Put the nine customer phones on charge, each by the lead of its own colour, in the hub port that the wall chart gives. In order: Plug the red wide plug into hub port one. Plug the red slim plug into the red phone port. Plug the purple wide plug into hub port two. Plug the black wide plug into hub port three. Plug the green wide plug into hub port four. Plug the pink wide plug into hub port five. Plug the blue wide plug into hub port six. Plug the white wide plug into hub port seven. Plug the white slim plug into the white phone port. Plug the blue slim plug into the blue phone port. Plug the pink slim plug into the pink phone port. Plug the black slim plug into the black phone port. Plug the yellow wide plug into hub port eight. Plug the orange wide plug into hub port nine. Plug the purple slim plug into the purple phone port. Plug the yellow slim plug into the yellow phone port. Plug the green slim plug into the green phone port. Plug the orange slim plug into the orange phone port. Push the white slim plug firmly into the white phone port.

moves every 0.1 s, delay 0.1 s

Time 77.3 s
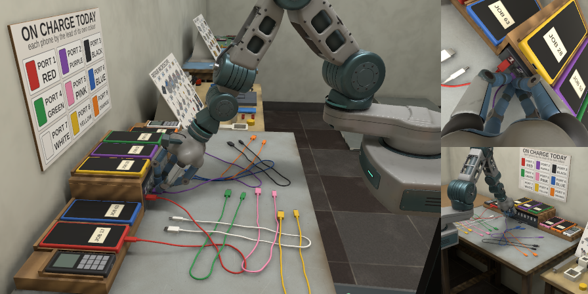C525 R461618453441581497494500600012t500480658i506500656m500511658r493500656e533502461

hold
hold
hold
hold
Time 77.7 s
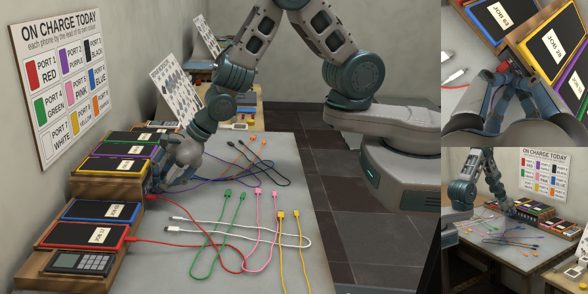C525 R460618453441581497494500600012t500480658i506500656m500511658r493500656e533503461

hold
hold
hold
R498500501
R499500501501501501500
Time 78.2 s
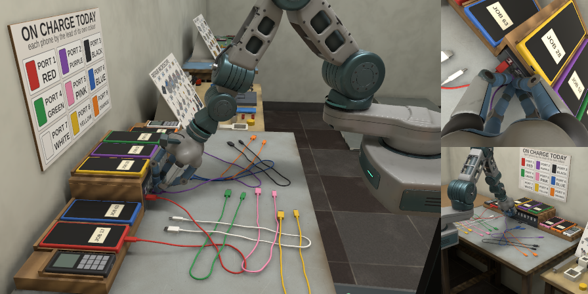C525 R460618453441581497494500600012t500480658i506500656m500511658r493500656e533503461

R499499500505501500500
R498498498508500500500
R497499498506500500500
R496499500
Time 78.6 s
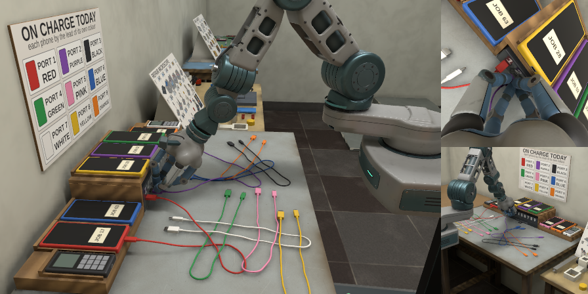C525 R460618453441581502495493600012t500480658i506500656m500511658r493500656e533502458

R495499501
R494499501
hold
hold
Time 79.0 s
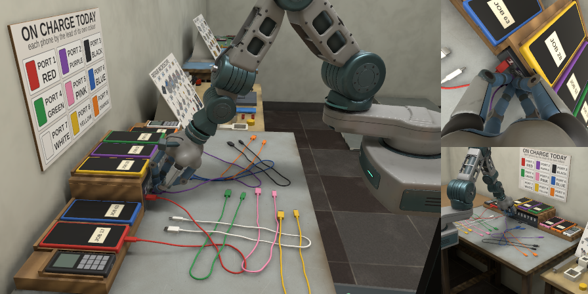C525 R460618453442581504494492599012t500480658i506500656m500511658r493500656e533503457

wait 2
R496500501
R498500501
R501499501
R504499500
R508500500t500526485i470500477m500466475r530500478
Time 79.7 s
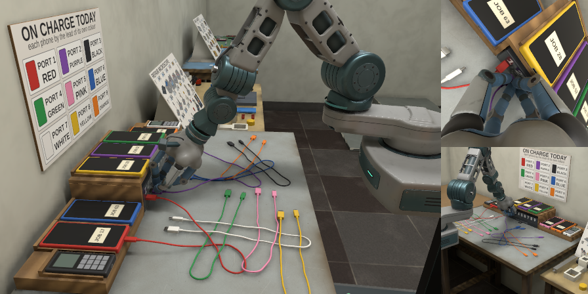C525 R460618453441581504494492599012t500480658i506500656m500511658r493500656e533502457

R511501499t500521489i477500484m500473482r522500485
R513500499t500515493i485500491m500481489r514500491
R514500499
R512500499r515500491
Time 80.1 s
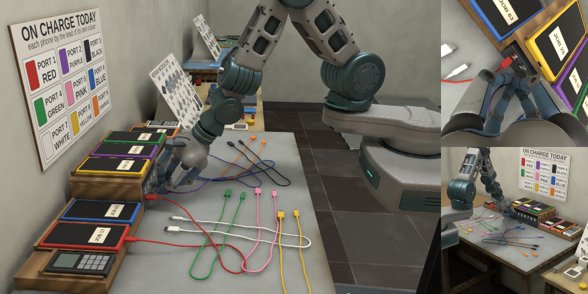C525 R464618453441581504495492600012t500480658i507500656m500511658r493500656e535501456

R509500499
R506500500
hold
R500500500
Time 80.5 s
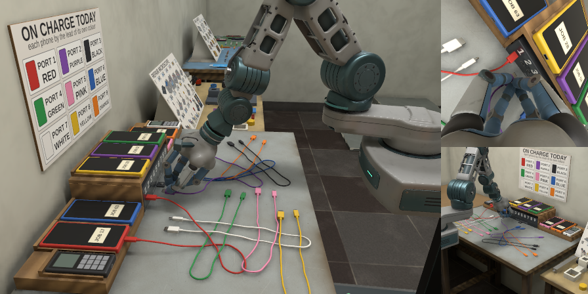C525 R469618453441581504495492600013t500480658i507500657m500512658r492500656e536500455

hold
R500498500
R503488502500498500500
R506477505499496500500
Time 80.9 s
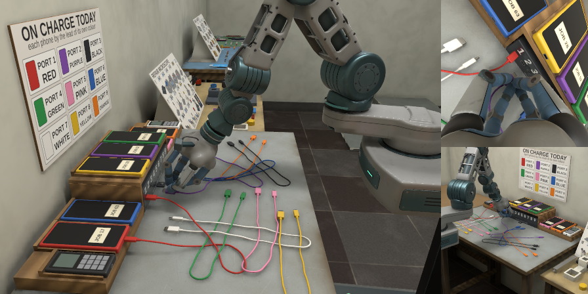C525 R469617453441581504494491599013t500480658i507500657m500512658r492500656e537500455

R513475511498492500500t500516492i483500489m500479487r517500490
R518482515497488500500
R519504515497487499500t500519490i479500486m500475484r521500487
R517525513497489499500t500521489i476500483m500472481r524500484
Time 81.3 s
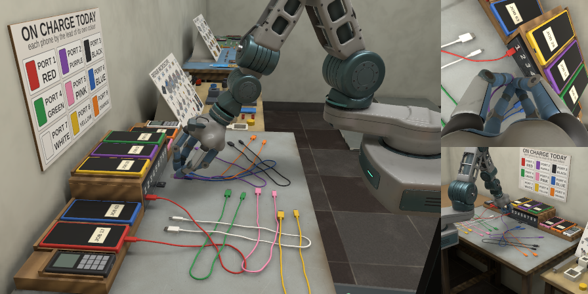C525 R475608457441580494481494598013t500480658i507500656m500512658r492500656e547493465

R511532509498492499500t500524487i473500480m500468478r527500481
R507527506498495500500t500526485i470500476m500466474r530500477e484519515
R504515503t500528483i467500473m500463471r533500474
R502505501
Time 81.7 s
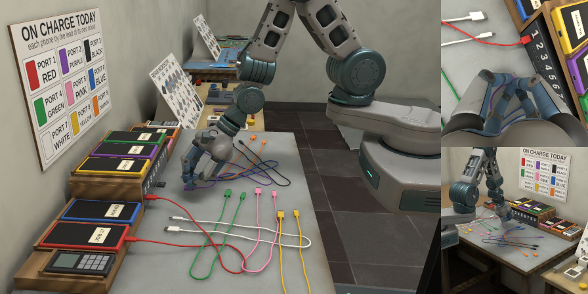C525 R479620460443581486471497596012t500480658i506500656m500511658r493500656e541499474

Rt500526484i470500476m500466474r530500477
Rt500521489i477500484m500473482r522500485
R500501501t500515493i485500491m500481489r514500491
R501506500
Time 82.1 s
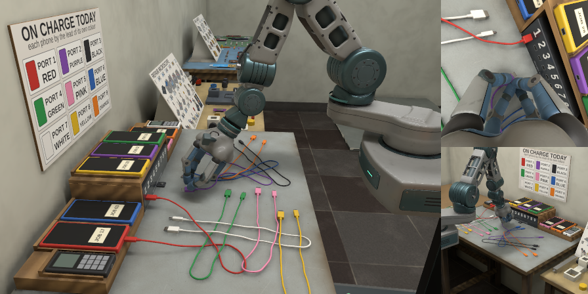C525 R479621460443580485471497596012t500480658i507500656m500511658r493500656e540500475

R501510500501499499500i485500491m500481489
R500507500t500510495i493500494m500489492r507500495
R500502501500500500500t500500497i509500499m500504497r492500499
Rt500494499i519500501m500514499r482500501
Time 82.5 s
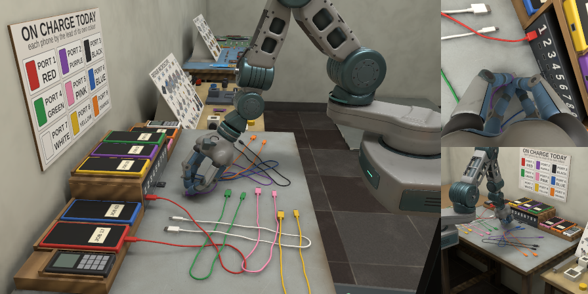C525 R479624460443581485470497595014t500480658i507500656m500512658r492500656e538502474

Rt500492500i519500502m500515500r480500502
Rm500512501r484500502
Rt500497500r493500501
Rr494500501
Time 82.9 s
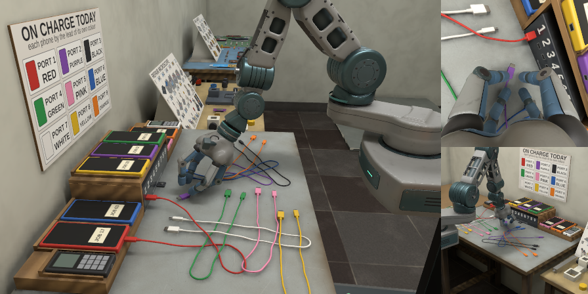C525 R479623461443581485471497596035t500472658i526500658m500526657r476500656e538502474

Rr494500502
R500497500r493500502
R500492500
R500486500r494500502
R500483500r499500501
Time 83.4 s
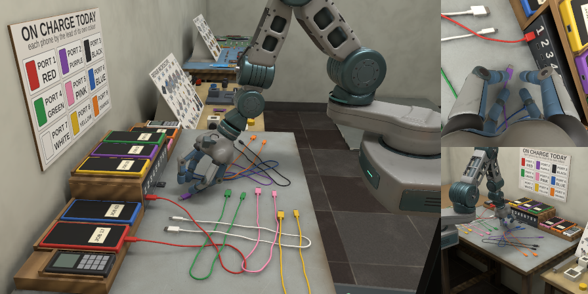C525 R480622461443581485471497596036t500472657i527500658m500527657r471500657e539501475

R500488500r502500500
Rr503500499
hold
hold
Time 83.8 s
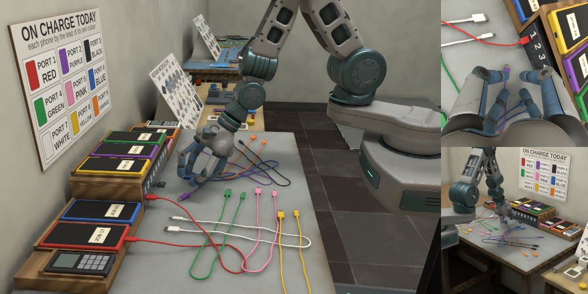C525 R480617461443581485471497596036t500472657i527500658m500527657r471500658e543498475

R500500501502496501500t500504500i495500500m500495500r505500500
R500500502504491503500
R500500504505487504500t500504500i494500500r505500500
R500500504506484505500t500504500m500496500r505500500
